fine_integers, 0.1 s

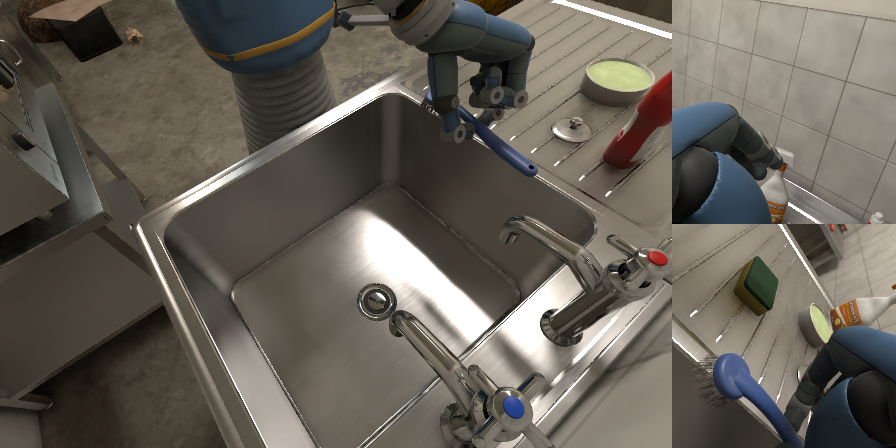R 862 -27 330, 42 -6 -90, 11 99 -2, 2, tips 30 54 176, 33 92 178, 11 72 101, -19 69 90. L 665 272 675, 62 -39 -68, -64 -75 -17, 154, tips 26 17 196, 37 -167 198, 7 -168 200, -22 -169 194. Camera 1109 -457 743, -51 26 -82, 59 80 -11
86198,-2715,32984,1439,26987,-568,197,2959,5387,17572,3274,9164,17808,1113,7185,10128,-1916,6862,8992,66530,27165,67548,25568,-10590,11941,15360,2647,1730,19638,3709,-16705,19850,703,-16766,19956,-2206,-16858,19365

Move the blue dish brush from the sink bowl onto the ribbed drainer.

85353,3430,32503,1412,27032,-363,0,3167,6774,17038,3588,7814,17180,1116,7188,10118,-1919,6865,8983,66565,27161,67530,25570,-10603,11953,15360,2642,1727,19639,3711,-16702,19851,703,-16764,19956,-2208,-16857,19365
